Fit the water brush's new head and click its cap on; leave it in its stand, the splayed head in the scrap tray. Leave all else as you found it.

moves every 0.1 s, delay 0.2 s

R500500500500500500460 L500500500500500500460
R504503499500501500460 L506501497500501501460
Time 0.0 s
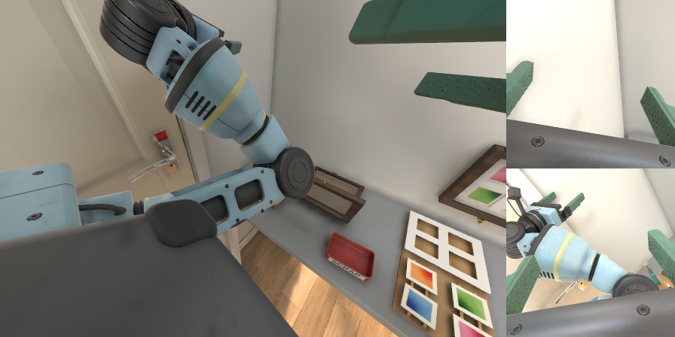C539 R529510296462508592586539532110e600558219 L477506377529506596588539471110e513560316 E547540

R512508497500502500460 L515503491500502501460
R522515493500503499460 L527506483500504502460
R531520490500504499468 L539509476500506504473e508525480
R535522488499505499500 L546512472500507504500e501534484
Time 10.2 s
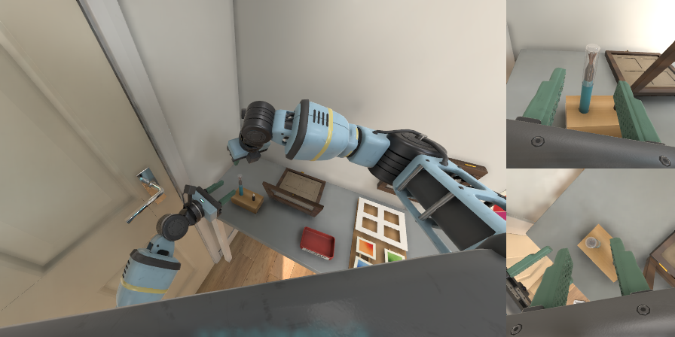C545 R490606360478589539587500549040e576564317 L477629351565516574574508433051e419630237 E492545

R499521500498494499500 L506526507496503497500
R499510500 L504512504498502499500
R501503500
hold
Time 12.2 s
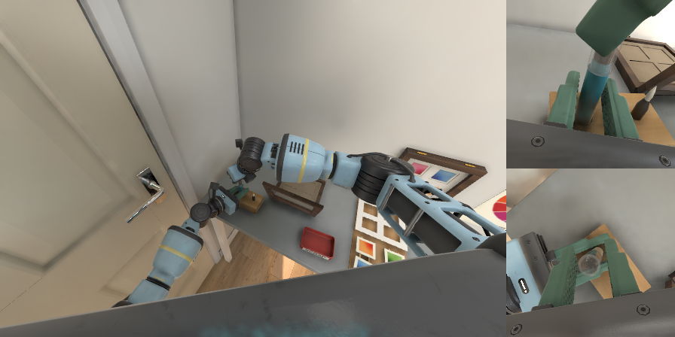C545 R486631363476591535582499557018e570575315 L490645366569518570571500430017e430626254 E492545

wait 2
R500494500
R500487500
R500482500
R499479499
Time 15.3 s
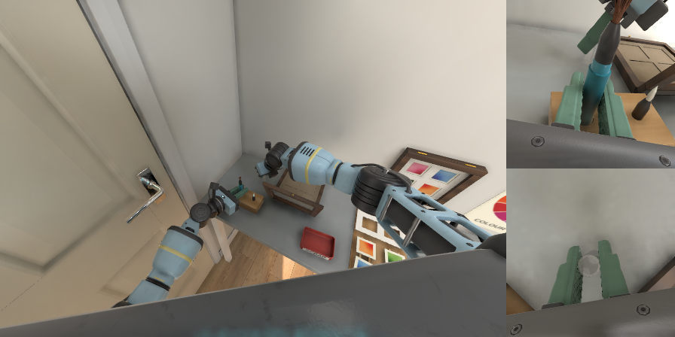C545 R513654389482590539590500543017e571584312 L490644366569518570571500430016e430626254 E492545

hold
hold
R500502500
R500503500500500500513
hold
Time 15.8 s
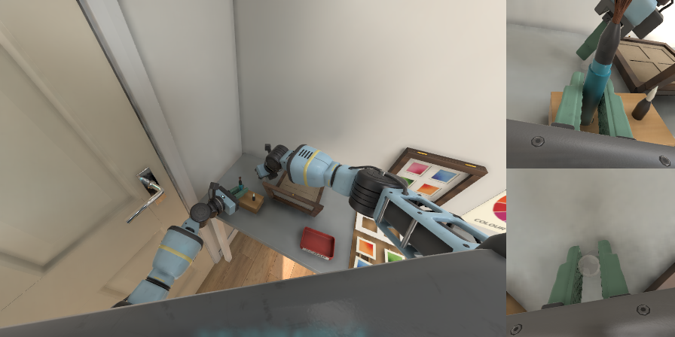C545 R513656389482590539590500543017e570584312 L490644366569518570571500430016e430626254 E492545

hold
hold
R500497500
R500488499498503500500
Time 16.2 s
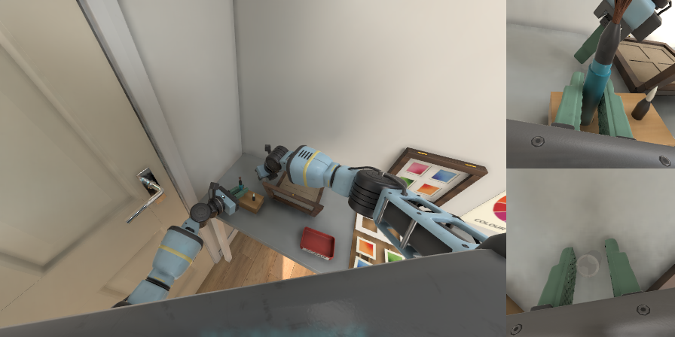C545 R513657389482590539590500543030e570584311 L490644366569518570571500430016e430626254 E492545

R501477499495507501500
R501464499493512501500
R502454499491516500500
R501449498490517500500
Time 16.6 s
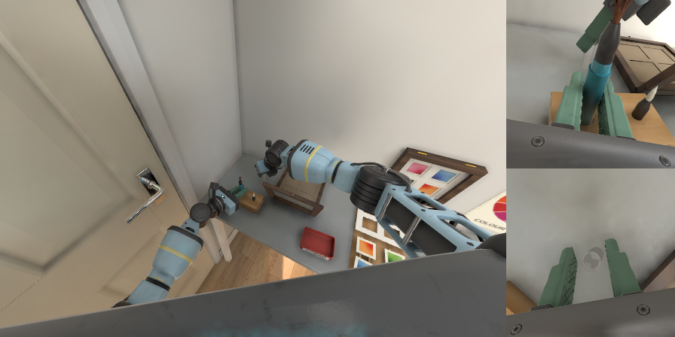C545 R513647389485592535594503533030e571580313 L490644366569518570571500430016e430626254 E492545

R500449497490519501500
R498455495489528503500
R495464492489538504500e487479506
R491480489491545505500e487488504
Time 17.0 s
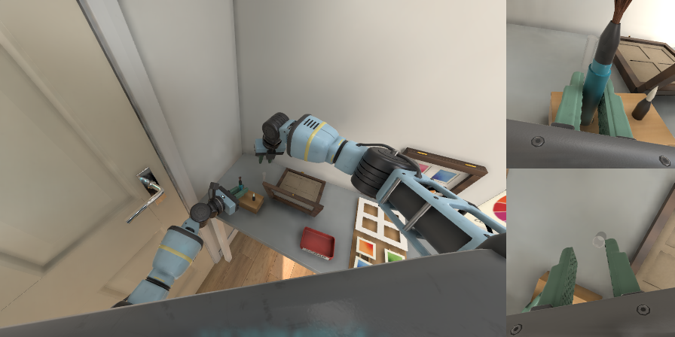C545 R513625387492597524600508499030e569570317 L490644366569518570571500430016e430626254 E492545

R489493487494549506500e488499501
R487501486495551507500e488505499
R487501486495551507500
R487502486495551507500
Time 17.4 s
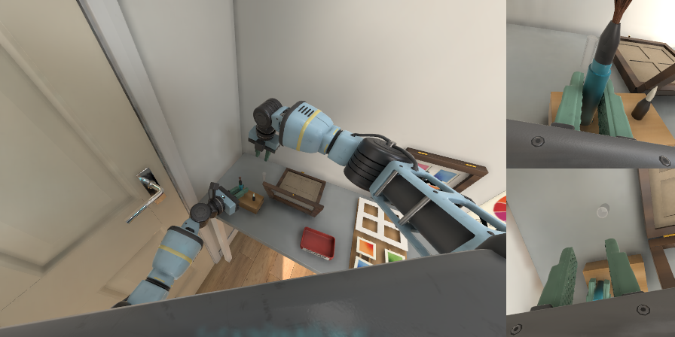C545 R508620382498598518573514433030e563567317 L490644366569518570571500430016e430626254 E492545

R486501487495551507500
R486501486494551506500
R487501486494551506500
R487501487495551507500e493506498
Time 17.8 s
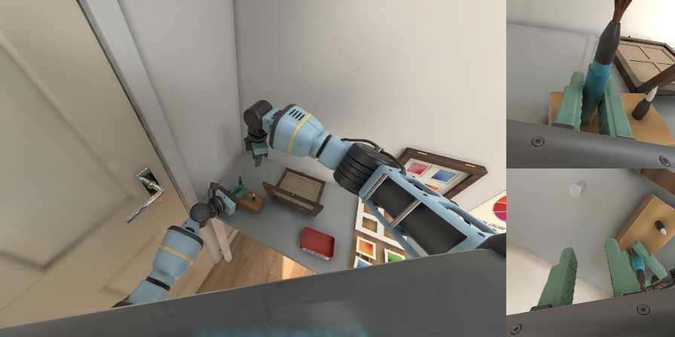C545 R502621376500599511503511401030e558571317 L490644366569518570571500430016e430626254 E492545

R487502487496551506500e494507498
R488501489497551505500e493507498
R491501491497552504500
R494501493497552502500
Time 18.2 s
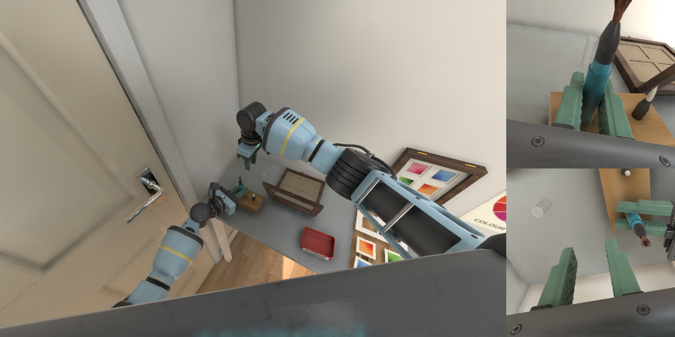C545 R496621371498600507432504426030e555574316 L490644366569518570571500430016e430626254 E492545

R494501493498552501500
R493501493498552501500
R493501493498551502500
R494502494498552502500
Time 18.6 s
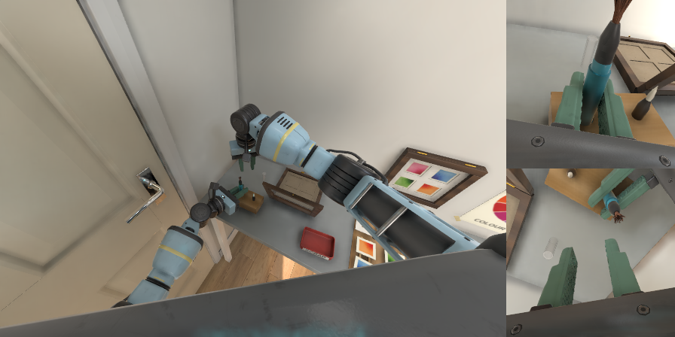C545 R493621367500600505400501496030e550577314 L490644366569518570571500430016e430626254 E492545

R494502493498552501500e491506497
R494501493498552501500e492505497
R493501494499551501500e491506495
R493501494499550501500
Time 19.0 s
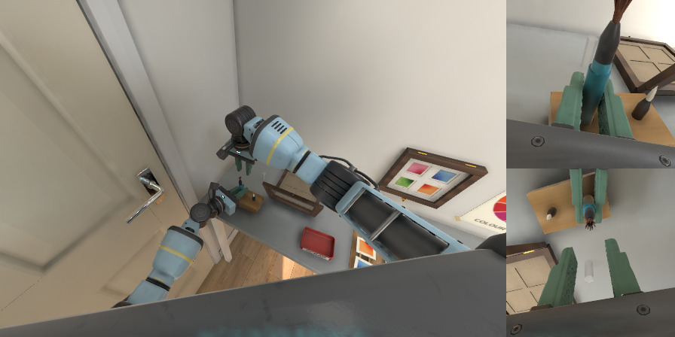C545 R491622364501600502427500568030e546580312 L490644366569518570571500430016e430626254 E492545

R494501494498548501500
R495501495498539501500
R497501497499527501500
R499501498500514501500
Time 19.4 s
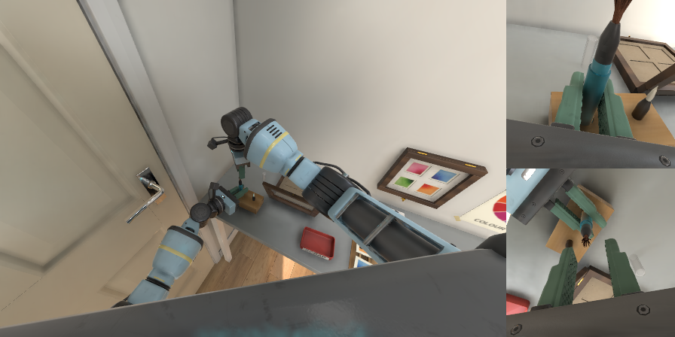C545 R488622362501600499487501599030e542583310 L490644366569518570571500430016e430626254 E492545

hold
hold
R500499501500500500500
hold
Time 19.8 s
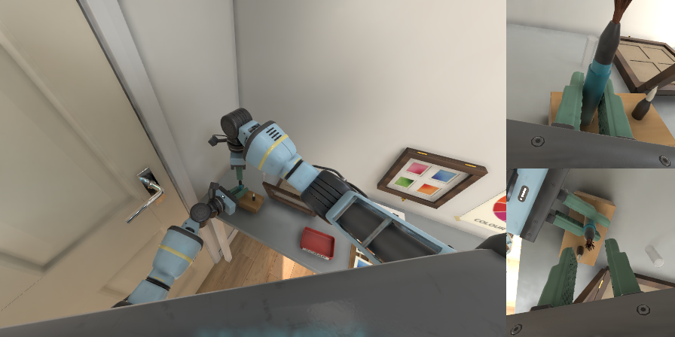C545 R487623361500600499499501600030e542585310 L490644366569518570571500430016e430626254 E492545

R499501500500501500496
R499510499500507500500
R499519498500512500500
R499521499500512500500
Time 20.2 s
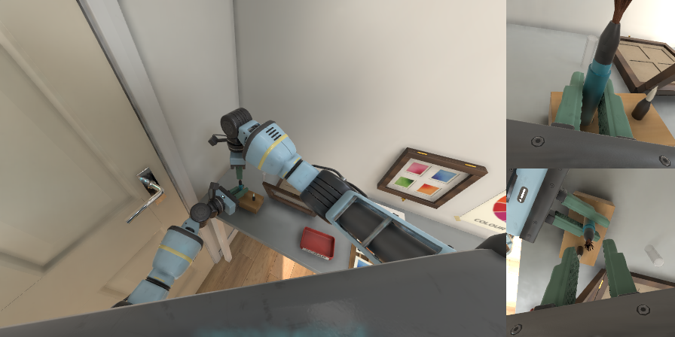C545 R487624361500600499504501600026e541585309 L490644366569518570571500430016e430626254 E492545

R499520499500509500500
R500517500500505500500
R500515500500502500497
R500508500
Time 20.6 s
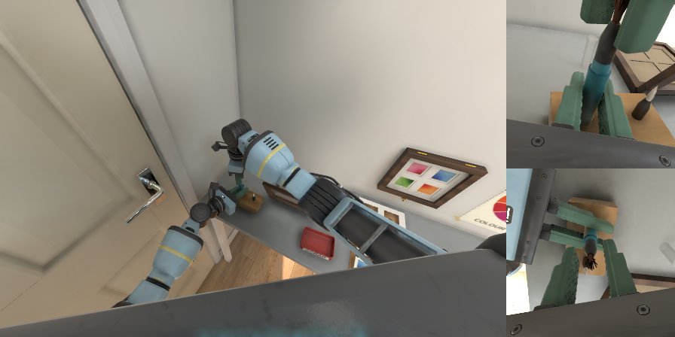C545 R487633361500600499518501598026e540589307 L490644366569518570571500430016e430626254 E492545

hold
R500500500
R500501500500499500484
hold
